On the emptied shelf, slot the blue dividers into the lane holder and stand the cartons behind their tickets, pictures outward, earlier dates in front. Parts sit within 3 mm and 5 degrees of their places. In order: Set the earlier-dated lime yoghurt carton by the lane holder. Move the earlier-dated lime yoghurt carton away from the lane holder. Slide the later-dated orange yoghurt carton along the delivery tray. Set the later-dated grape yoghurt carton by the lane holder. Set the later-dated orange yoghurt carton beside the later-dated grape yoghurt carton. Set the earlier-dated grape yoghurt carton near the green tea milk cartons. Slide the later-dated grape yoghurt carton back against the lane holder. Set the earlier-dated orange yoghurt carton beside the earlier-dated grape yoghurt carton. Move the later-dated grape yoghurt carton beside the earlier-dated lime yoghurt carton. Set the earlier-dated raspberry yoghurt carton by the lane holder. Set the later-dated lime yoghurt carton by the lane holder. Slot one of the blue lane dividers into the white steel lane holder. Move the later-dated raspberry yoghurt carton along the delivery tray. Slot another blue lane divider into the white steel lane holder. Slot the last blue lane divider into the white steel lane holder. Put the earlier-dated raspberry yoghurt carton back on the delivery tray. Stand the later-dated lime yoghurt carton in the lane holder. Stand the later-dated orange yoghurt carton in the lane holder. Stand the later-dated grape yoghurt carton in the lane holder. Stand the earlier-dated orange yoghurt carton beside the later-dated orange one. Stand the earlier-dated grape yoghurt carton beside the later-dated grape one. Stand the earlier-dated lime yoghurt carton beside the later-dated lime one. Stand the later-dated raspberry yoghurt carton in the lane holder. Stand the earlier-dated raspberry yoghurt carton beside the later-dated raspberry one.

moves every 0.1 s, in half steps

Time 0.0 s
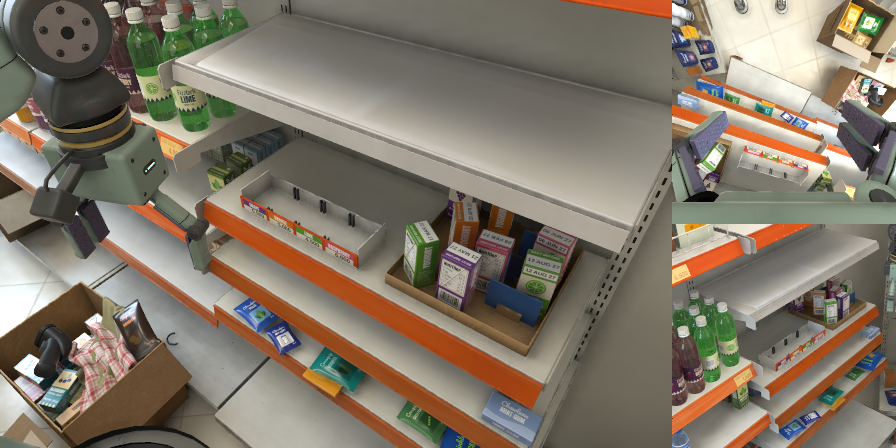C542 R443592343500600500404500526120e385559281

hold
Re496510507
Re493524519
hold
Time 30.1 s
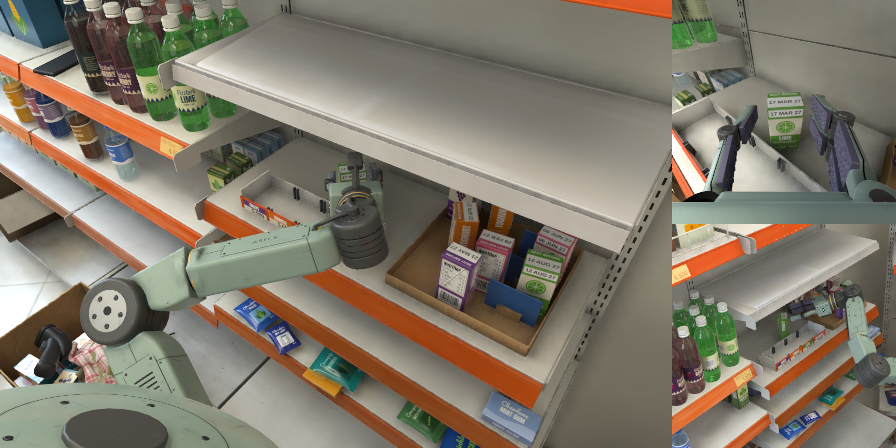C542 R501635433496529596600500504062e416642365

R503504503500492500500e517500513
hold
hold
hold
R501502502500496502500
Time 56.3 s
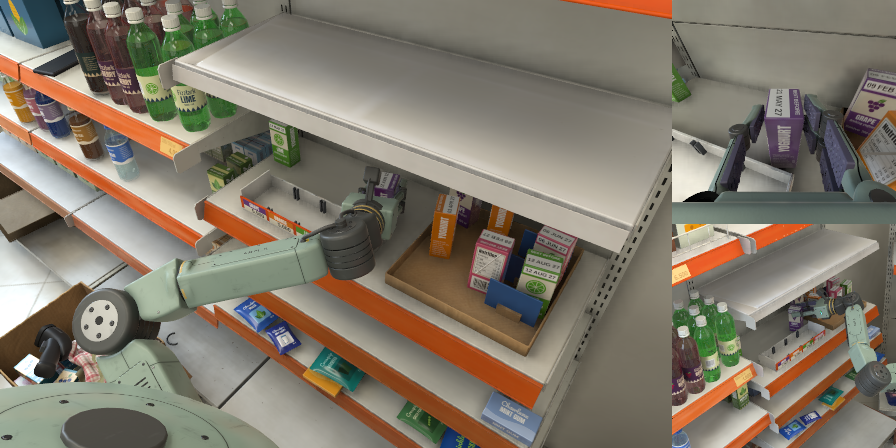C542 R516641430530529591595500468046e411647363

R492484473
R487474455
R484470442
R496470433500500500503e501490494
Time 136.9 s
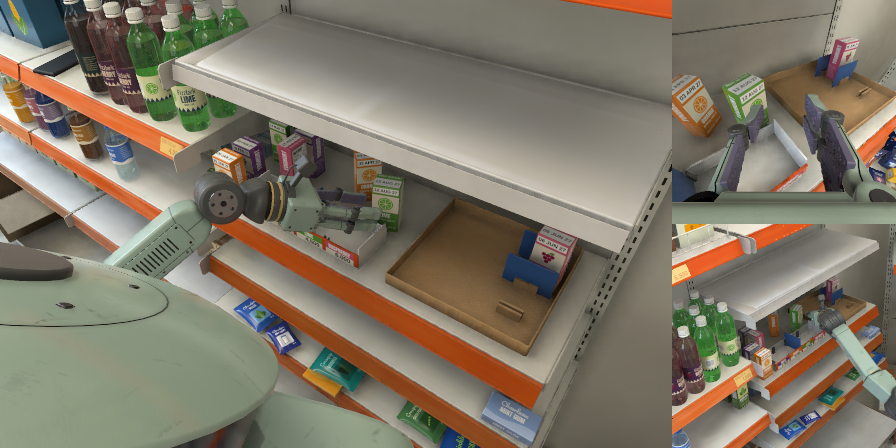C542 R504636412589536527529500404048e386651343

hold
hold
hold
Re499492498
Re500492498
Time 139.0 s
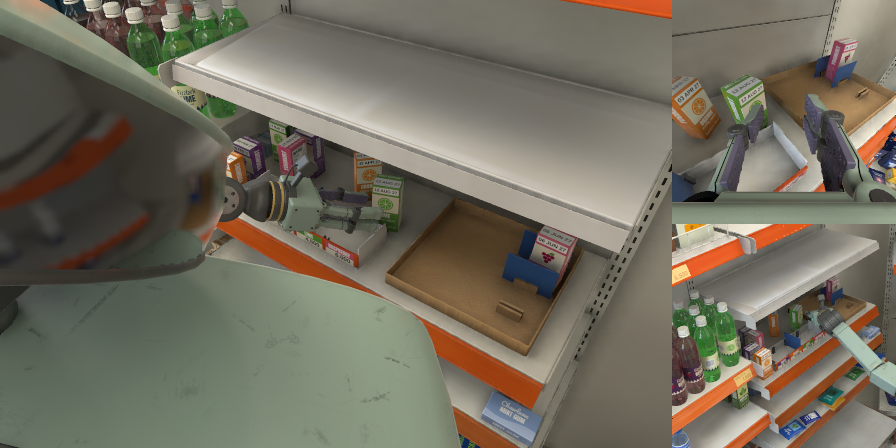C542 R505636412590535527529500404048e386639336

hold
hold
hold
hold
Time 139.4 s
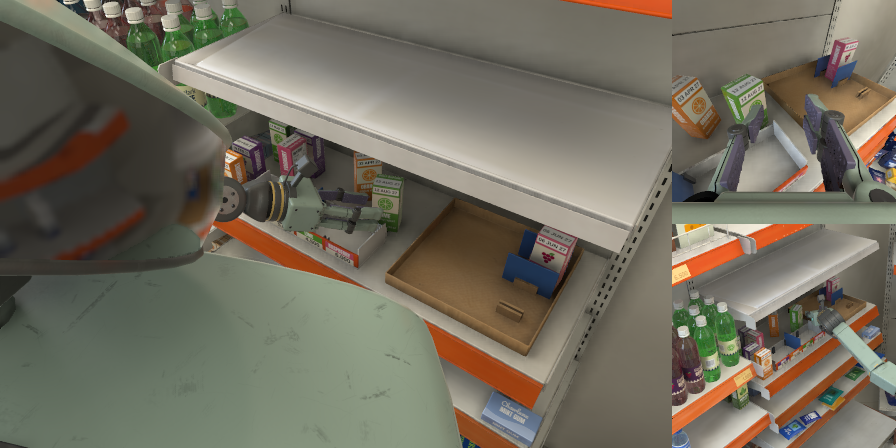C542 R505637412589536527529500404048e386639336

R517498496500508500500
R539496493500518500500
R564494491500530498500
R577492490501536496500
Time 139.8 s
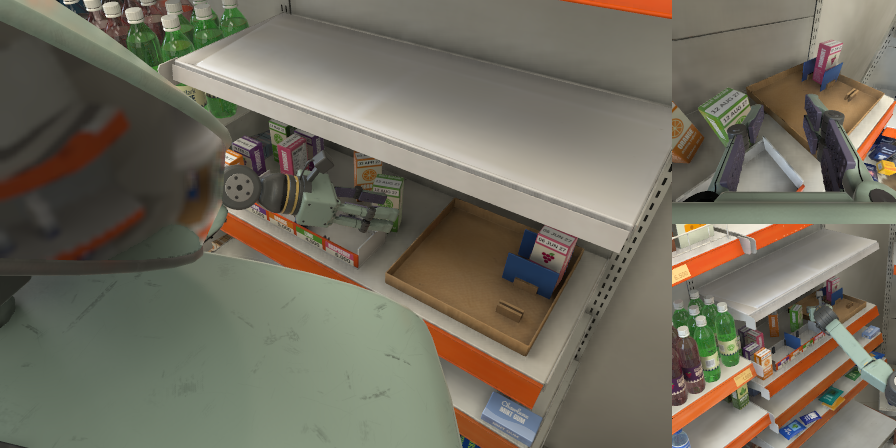C542 R514636411593535513514500401048e390641343

R585492489501538496500
R587492489501540496500
R588492487501540496500
R590492488499540496500
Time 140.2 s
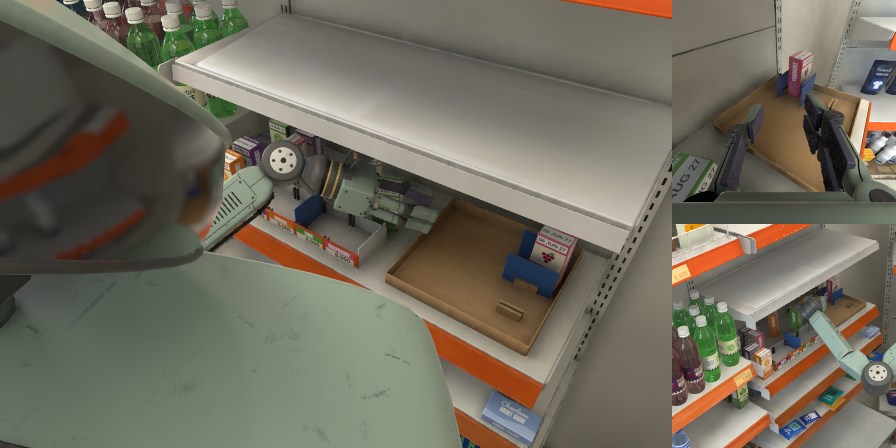C542 R532634408594532486486500401048e406643361

R587492489499540498500
R589494490499540498500
R589494490500538498500
R590496488500538498500
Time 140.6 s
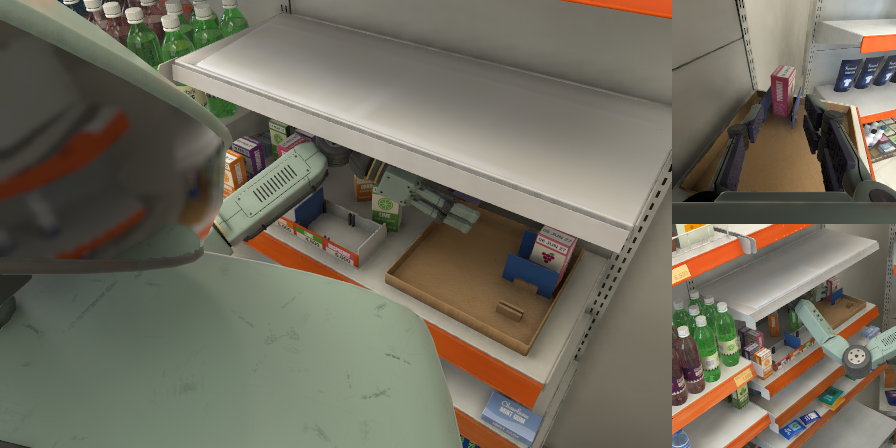C542 R550633406586531460458500409048e426641375

R593500484499540498500
R591506482499538498500
R579508481500528498500
R558508484500518498500
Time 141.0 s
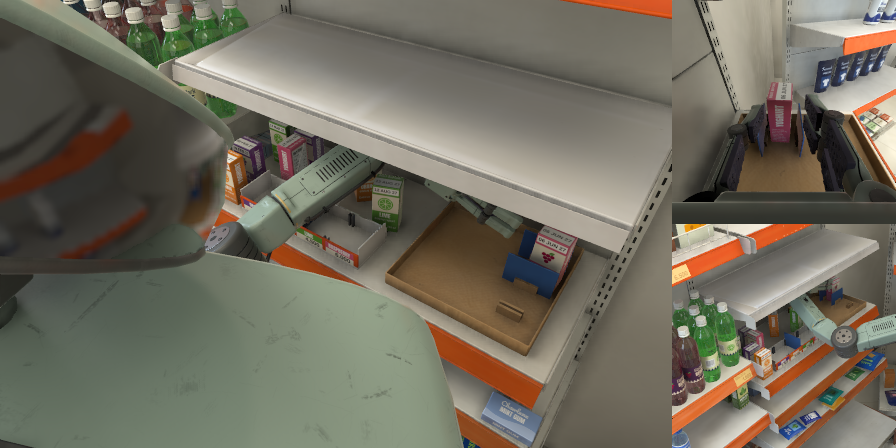C542 R567634402574530440437500422048e451637384

R529504491
R511502497500502500500
hold
R500500500500500500500
Re496492501
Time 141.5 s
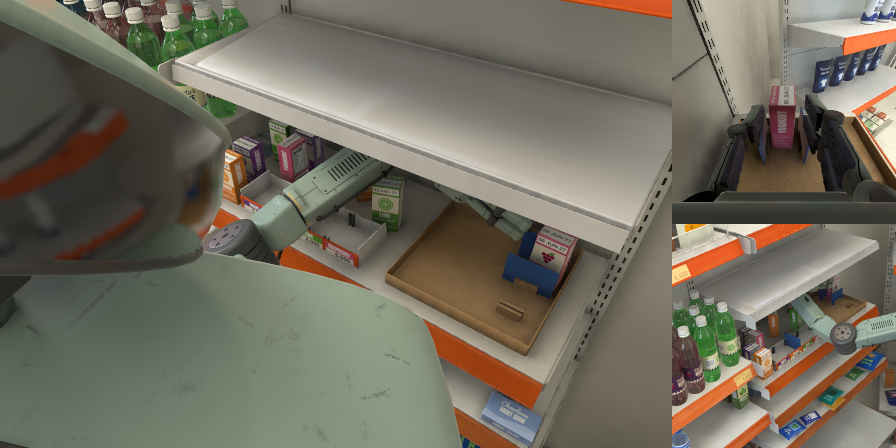C542 R570634402573529438436500423048e456637385

Re490472506
Re483454508
Re480448507
Re483442508
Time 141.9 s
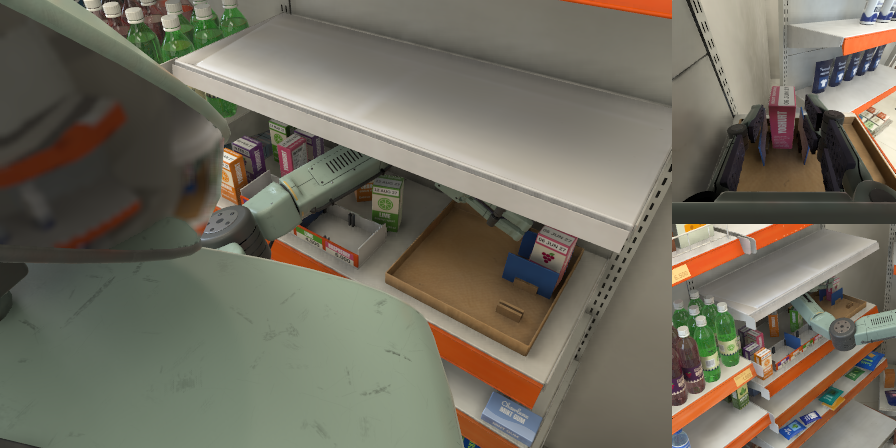C542 R570634402573529438436500423048e453629386

Re490442508
Re493454504
hold
hold
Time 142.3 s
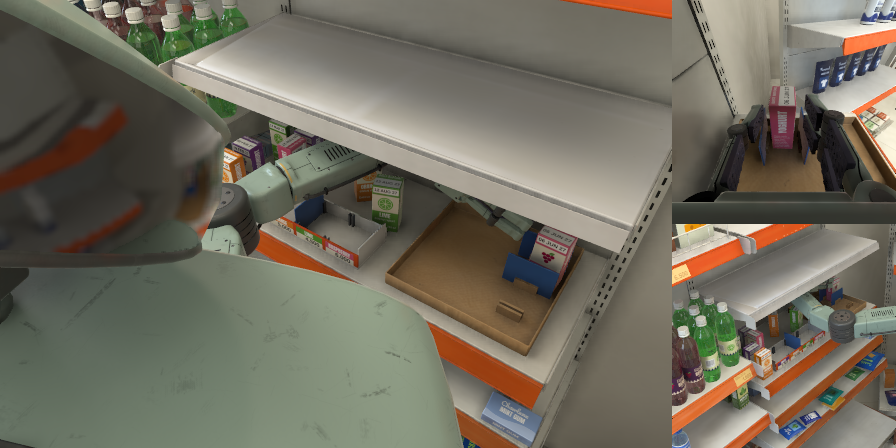C542 R570634402573529438436500423048e451620387

hold
R507502498500502500500
R516506494500506500500
R527514484
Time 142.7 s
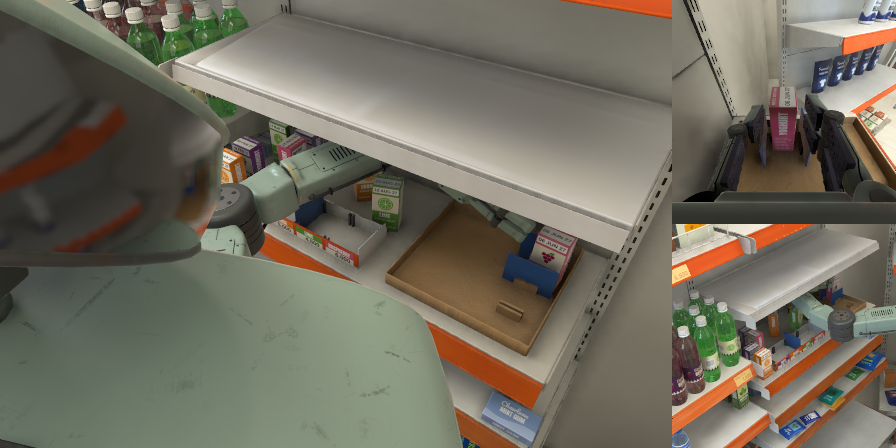C542 R572635401572529437434500425048e453620387

R533520475
R532522471
R529520474
R521514483
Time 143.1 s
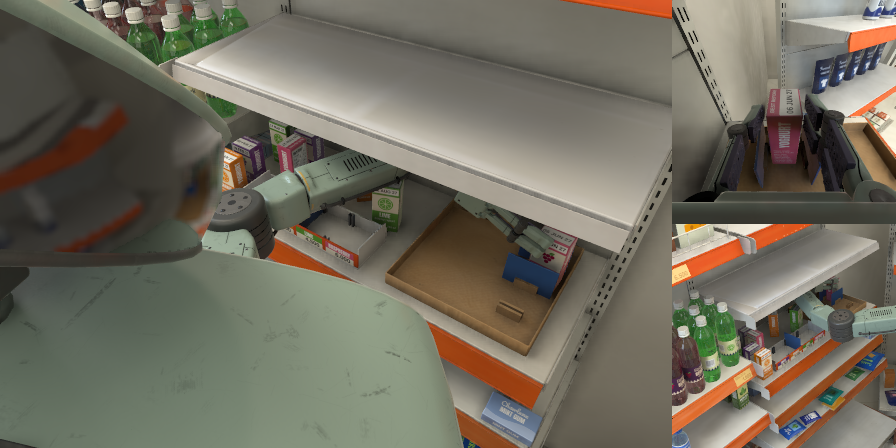C542 R578639395571529436434500425048e457623387

R513508489
hold
hold
hold
R500500500500500500487
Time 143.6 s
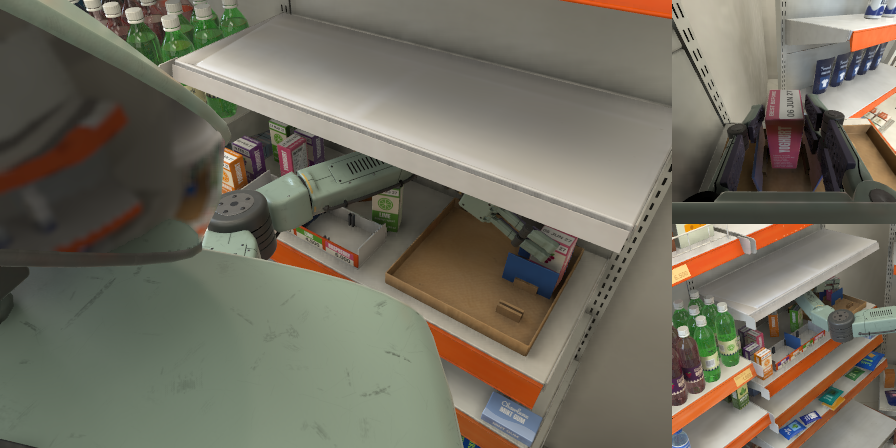C542 R579640395572529437434500425048e457624387

hold
hold
hold
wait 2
R500494500
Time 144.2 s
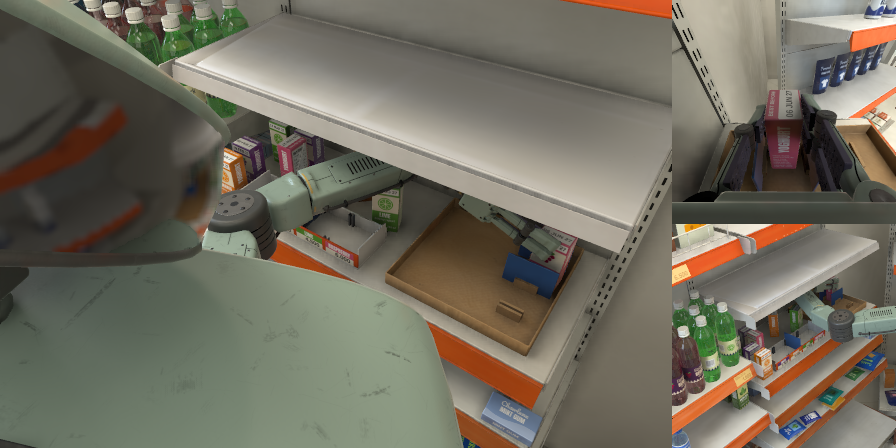C542 R579640394572529436434500425037e457624387

R500480500
R500466500e498478501
R502460499e500474502
R502468499e503478503
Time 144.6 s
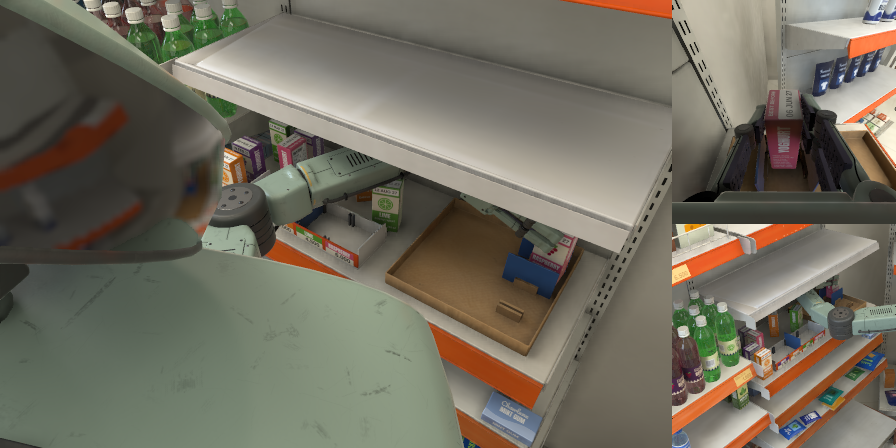C542 R579635394572529437434500425037e457620388

R502484499
hold
hold
R516494485
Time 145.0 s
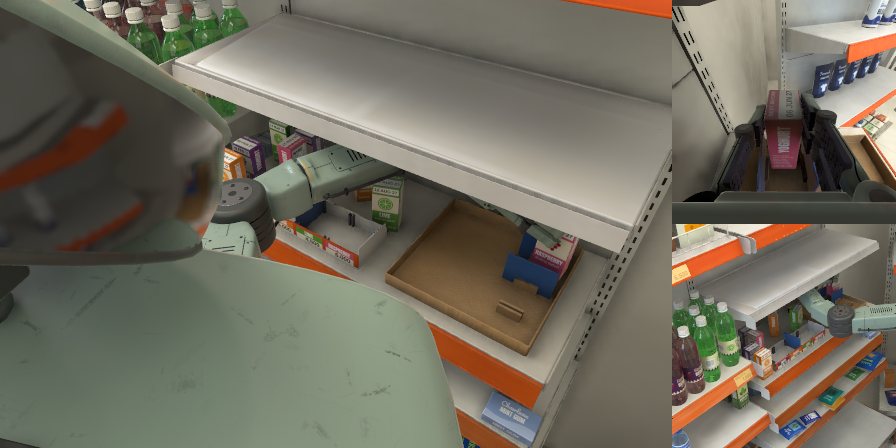C542 R580633394572529437434500425037e458619388

R532490471499498498500
R545488454
R542492447499496498500
R527494441
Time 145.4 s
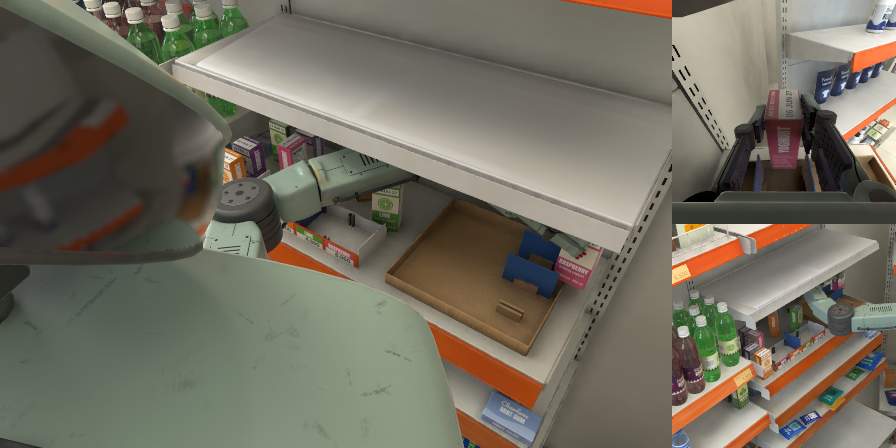C542 R587631386573528437435500424037e460619388

R502498443
R465498442498498500500
R436500443500496500500e414494491
R412502455e399496483
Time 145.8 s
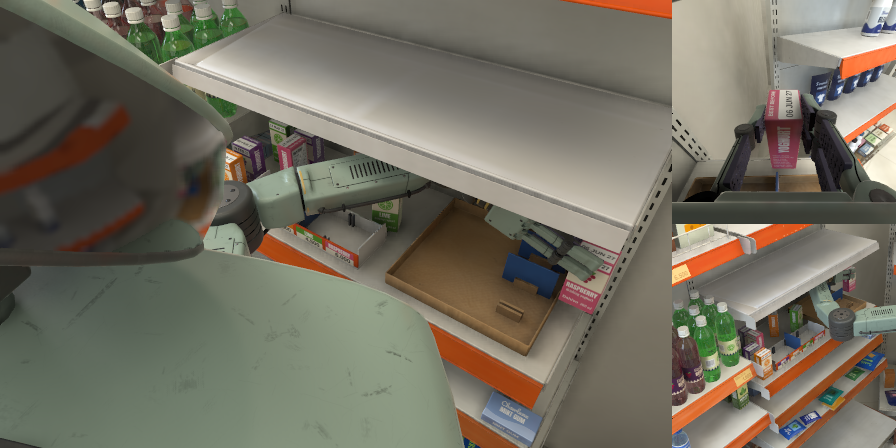C542 R583631374574527439436500423037e450619387

R399504468500498500500e393500475
R402500481500498500500
R415506487
R438510491500500502500
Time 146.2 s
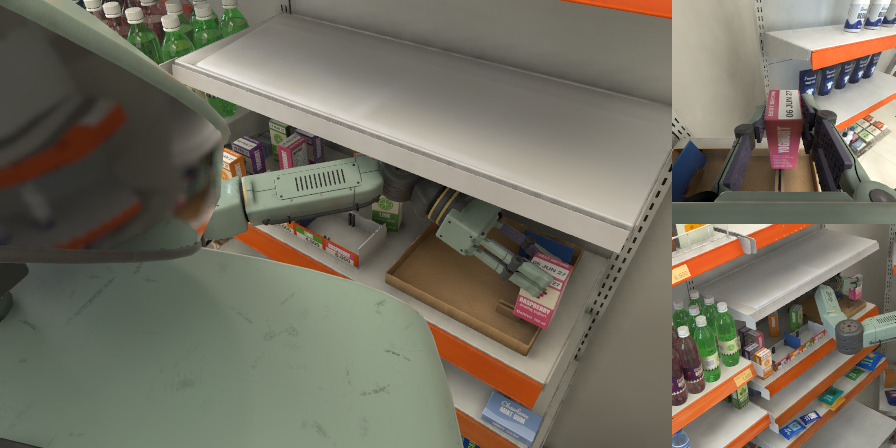C542 R563632369576528441438500421037e430619381

R461520492500500502500
R481530495
R492536498
R498530500
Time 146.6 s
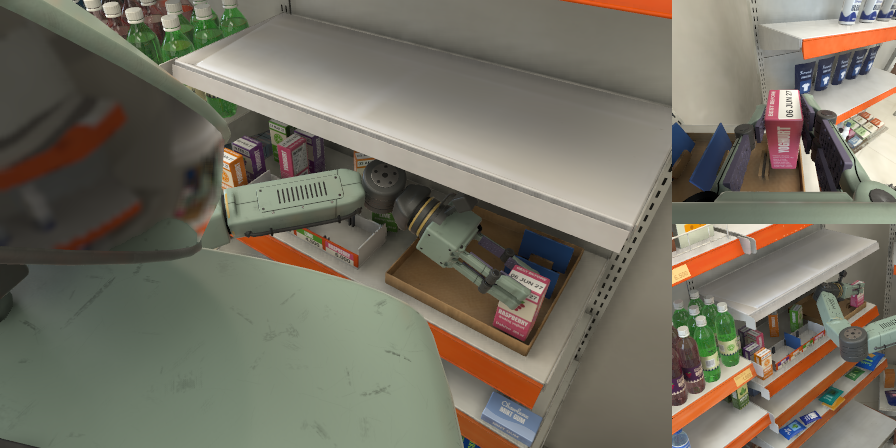C542 R558637368575529441438500421037e425622379

R500522500
hold
hold
hold
R500502500500500500508
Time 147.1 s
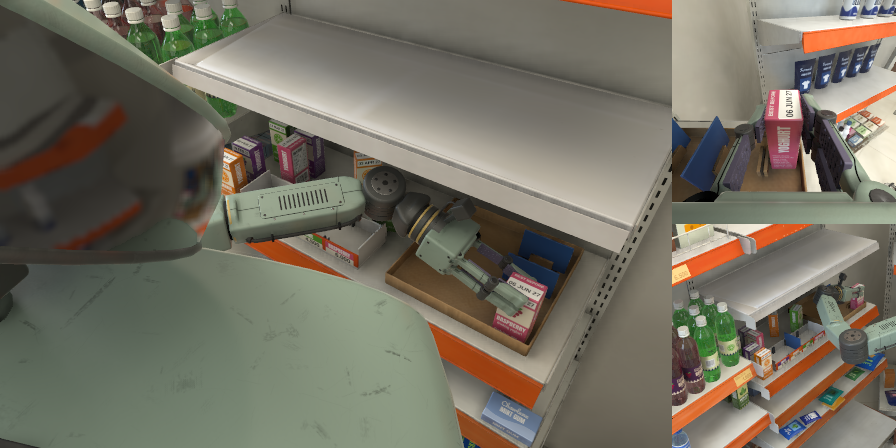C542 R558640368575529441438500421037e425624379

hold
hold
hold
hold
hold
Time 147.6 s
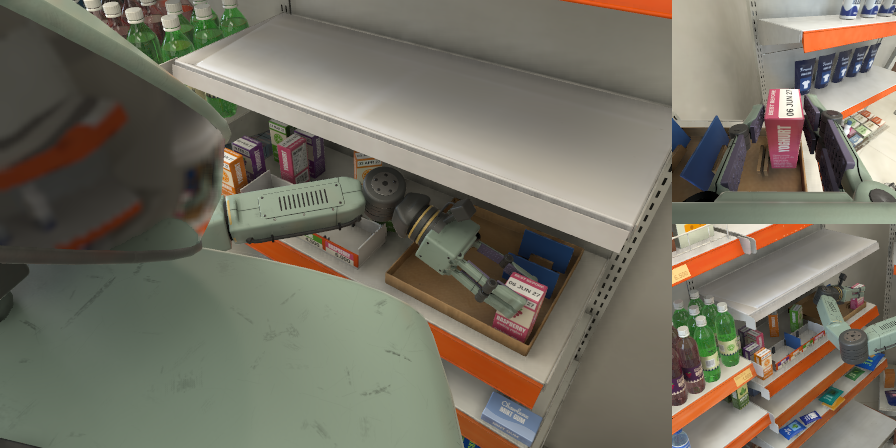C542 R558640368575529441438500421045e425624379

hold
hold
R492494508
R476482521
R463476532e476482490
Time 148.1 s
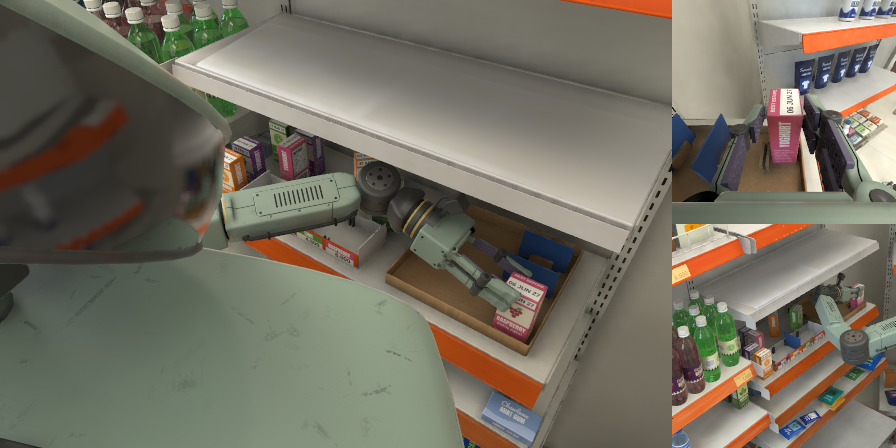C542 R555638370575529441438500421045e424623378

R460476537502500500500e476482490
R471484548503500503474e492482498
R487496567504500507500e516482510
R506512584506502510500e544480523
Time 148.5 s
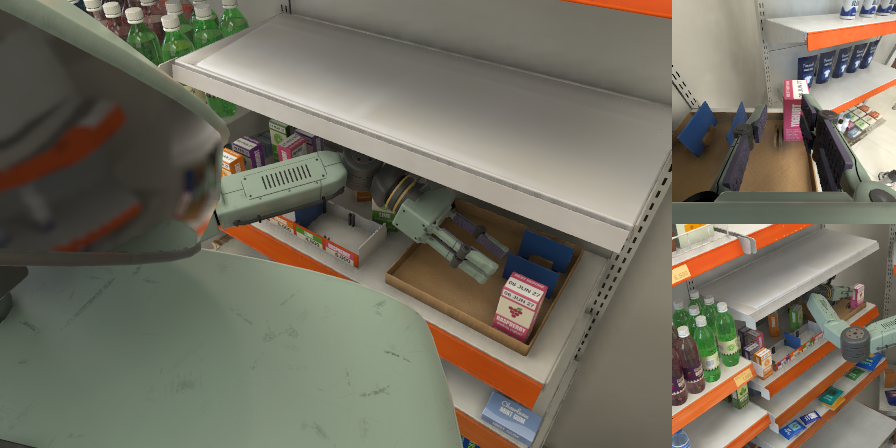C542 R550636382575532442438500421036e422619378

R524528593510502511500e562480530
R537534582510500511500e569486530
R539534557508498510500
R531524533
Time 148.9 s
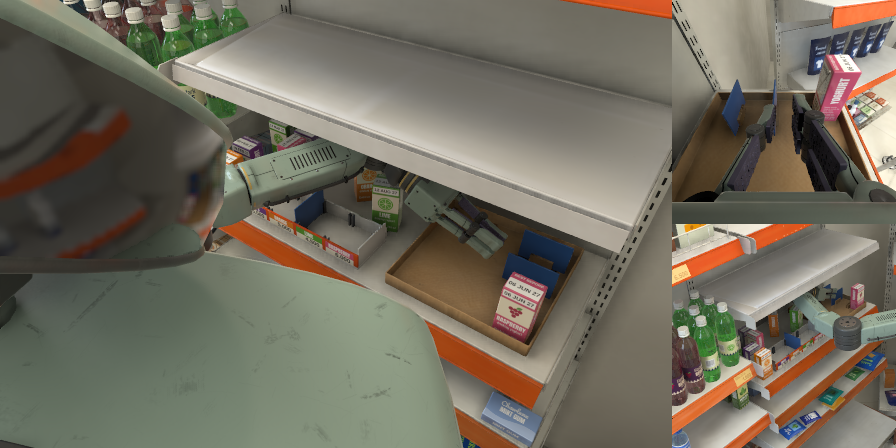C542 R557642396572540443438500422019e435617383

R515512512
hold
hold
hold
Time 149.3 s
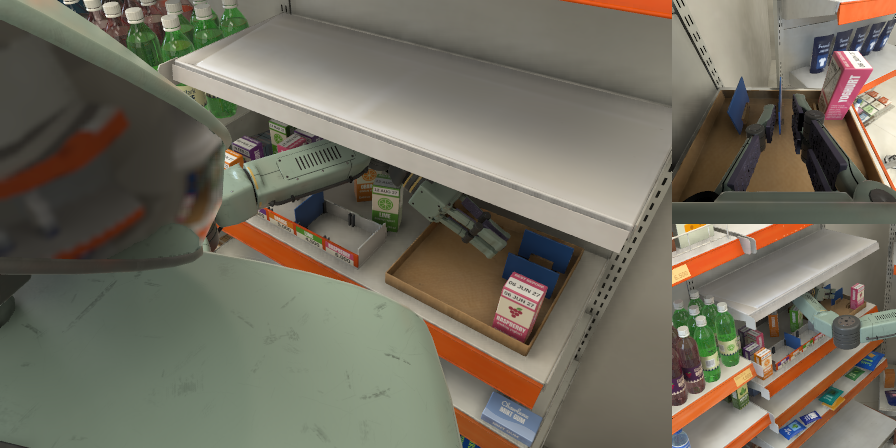C542 R558643397572541444438500421019e437617384

R508506502501500502500
R518514501501498502500
R532522487
R537526476
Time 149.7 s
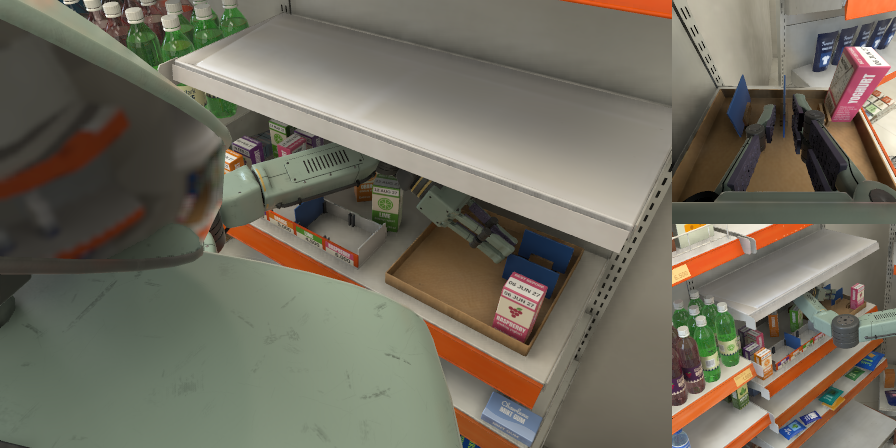C542 R563646396572542445439500421019e439618385

R536524472
R531520477
R523514483
R513510491
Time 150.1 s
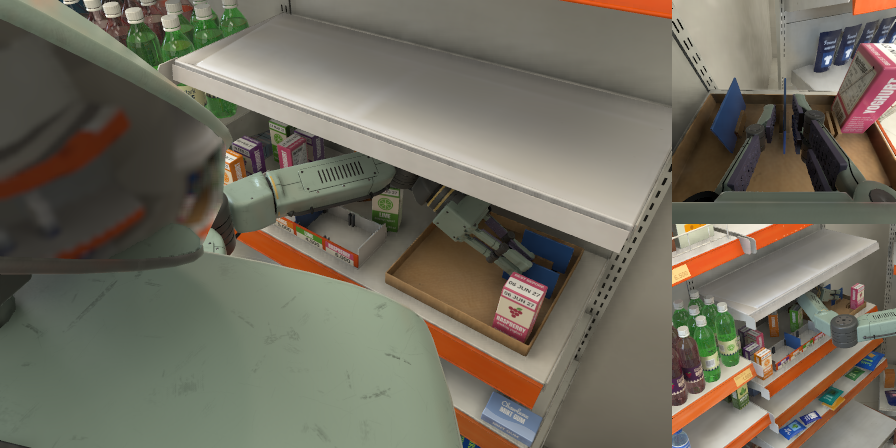C542 R568650392572542445439500421019e443620385

R505504497
hold
R500500500
R500500500502500500481
hold
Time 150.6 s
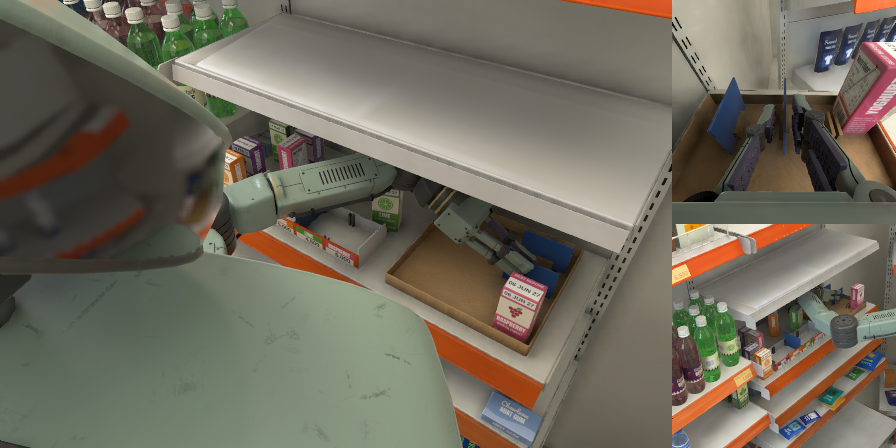C542 R568650391572542445439500421019e443620386

R500500500500500500500
hold
hold
hold
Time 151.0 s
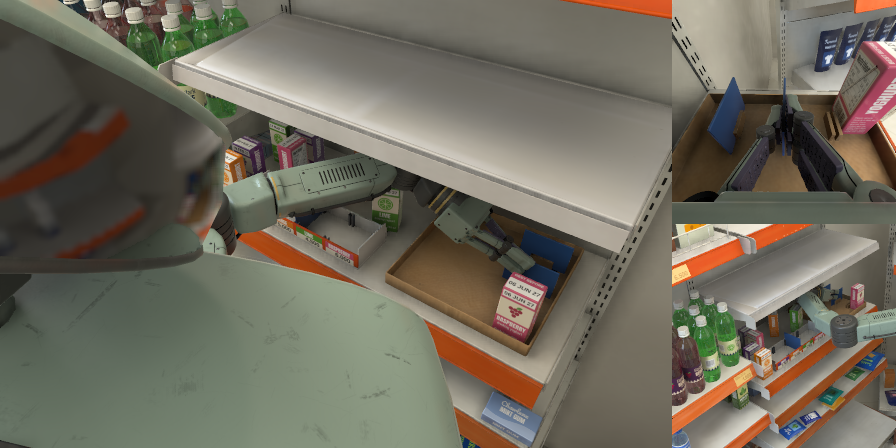C542 R568650391572542445439500421002e443620386

hold
hold
R500498500
R500488500
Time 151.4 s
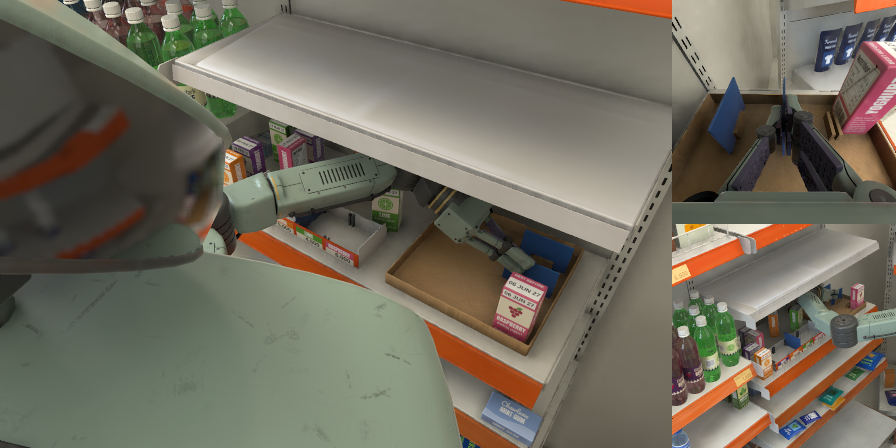C542 R568650391572542445439500421002e443620386

R500478500
R500472500
R500474500
R498478500500498500500
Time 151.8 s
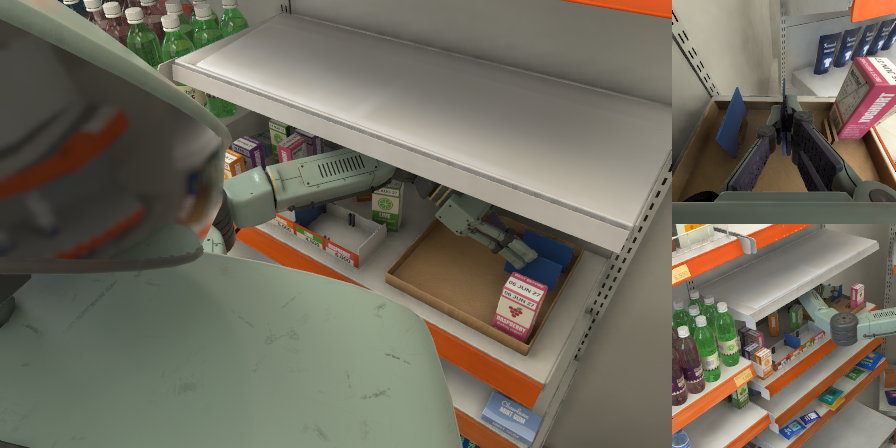C542 R569645391572542445439500421002e443618386

R496482501
hold
R498496501
hold
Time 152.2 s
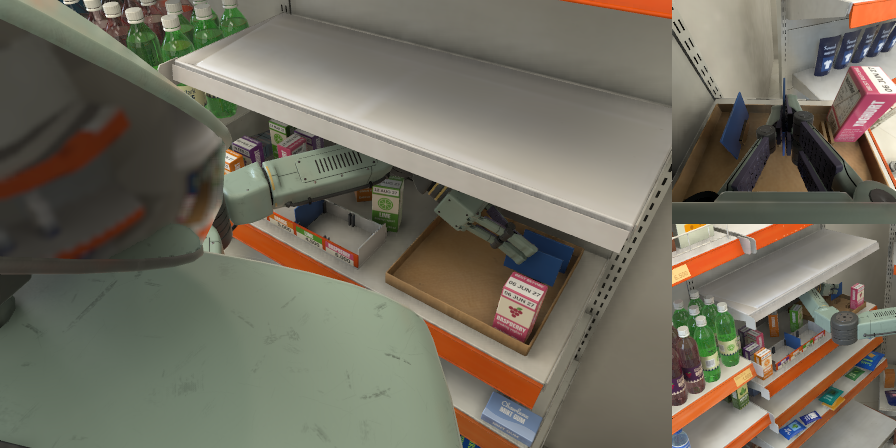C542 R568643392572542446440500420002e442616385

hold
hold
Re502532499
Re505556497
Re506568493
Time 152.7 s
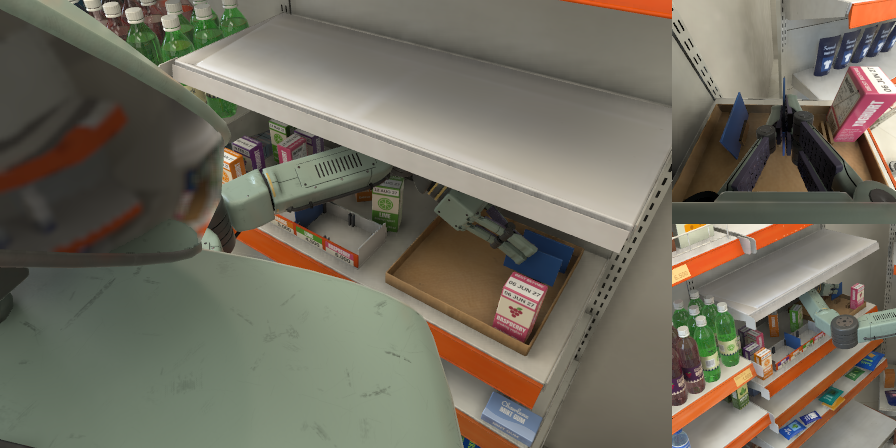C542 R568643391572542445440500420002e442622385

Re510568492
Re513562491
R491500502500494500500e493548488
R478496507500486500500
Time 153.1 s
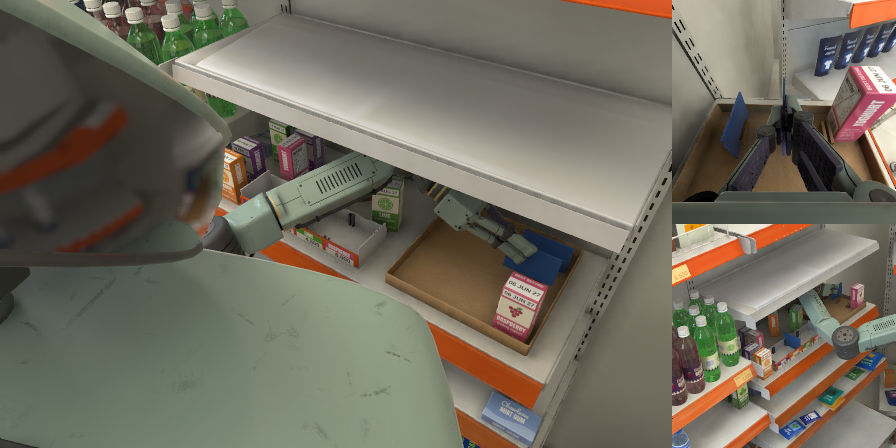C542 R567643392573542446441500419002e444634383

R460494513500476500500
R447494515500468500500
R440496518500464500500
R437498519500464500500
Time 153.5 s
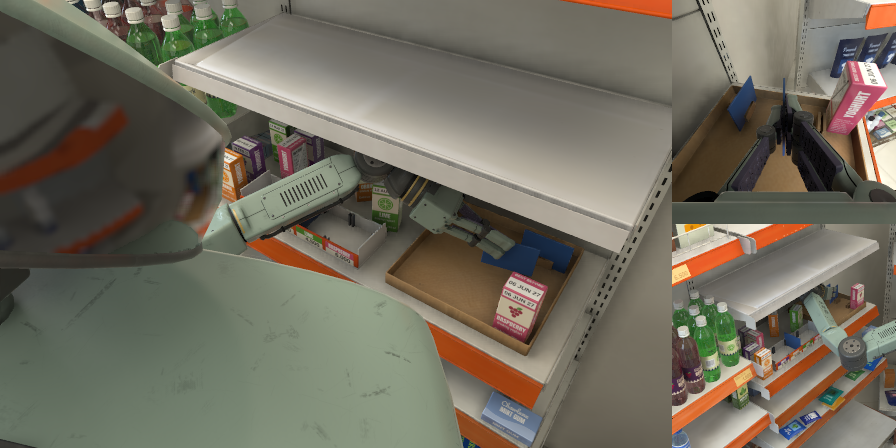C542 R557642395583542463459500409002e428635378

R437498519500462500500
R437498519500464500500
R435496519500464500500
R435496521500462502500
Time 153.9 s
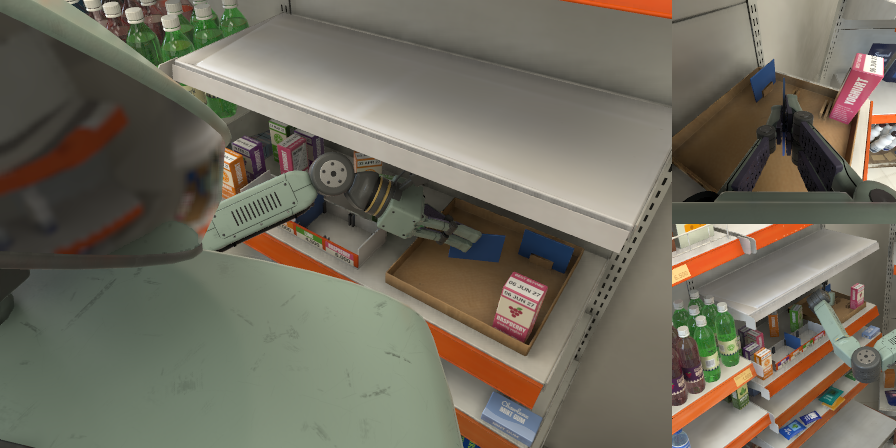C542 R544641399590542486485500401002e410633368

R437492519500462502500
R435490521500462502500
R435490521500464502500
R434490523500462502500
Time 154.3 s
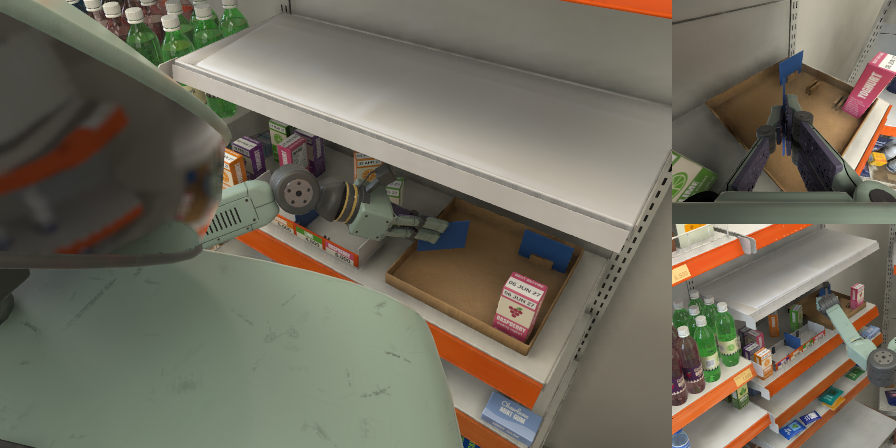C542 R531640403589543510512500401002e396623357

R435488521500462502500
R439488520500464502500
R446488517500470502500
R462492513500478502500
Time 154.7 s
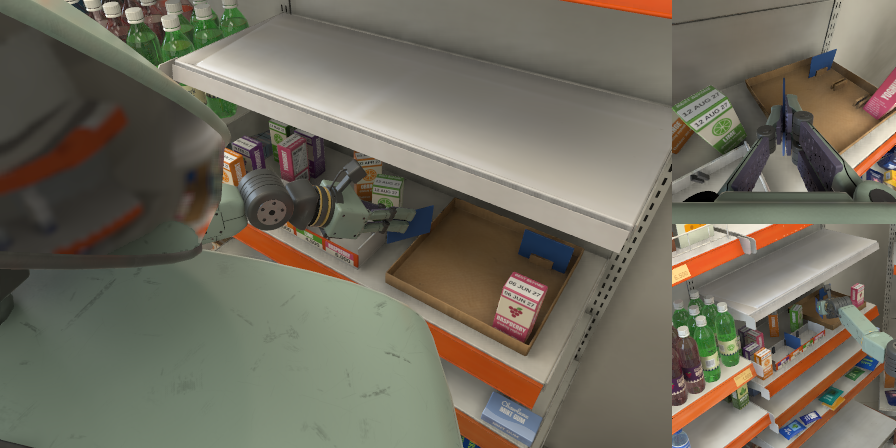C542 R519637407584544532536500407002e387608346

R479496509500488502500e494466484
Re496482493
hold
hold
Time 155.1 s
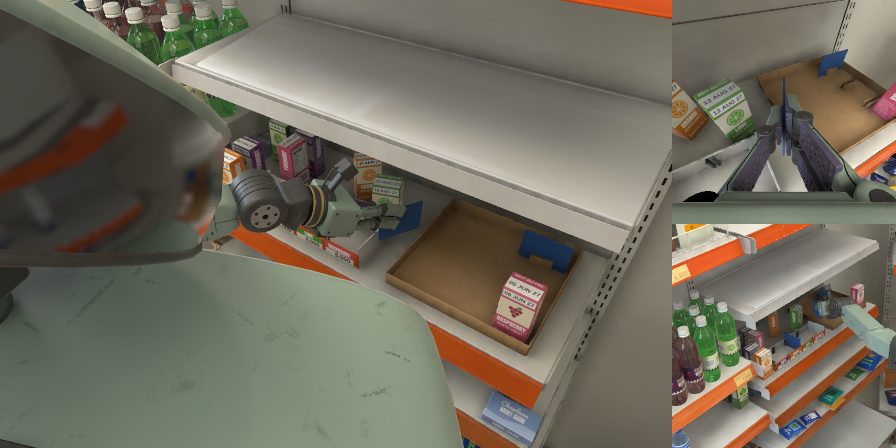C542 R516637408581545537541500409002e386603343

R500500500e496512499
Re498534501
Re496554501
hold
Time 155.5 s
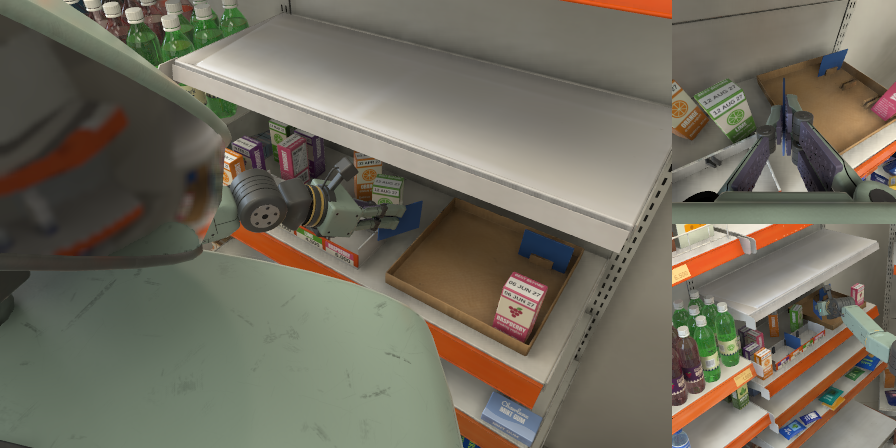C542 R516637408581545537541500409002e386609344

hold
Re501560502
hold
hold
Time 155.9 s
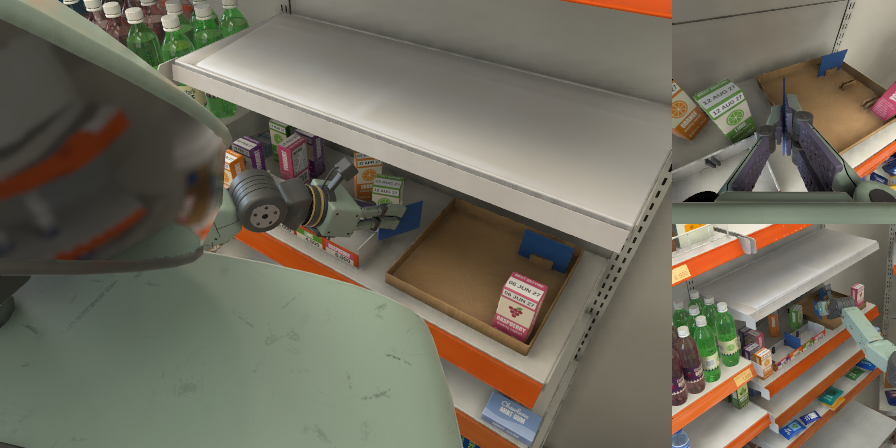C542 R516637408581545536541500409002e386619344

hold
hold
hold
R486498505500492500500
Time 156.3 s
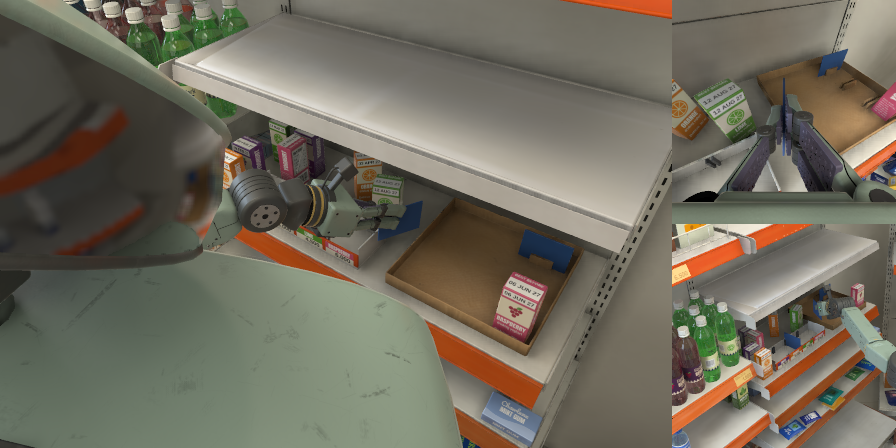C542 R516637408581545537541500409002e386619344

R470496511500484500500
R452492517498474500500
R440492524498468501500
R433494528497464503500
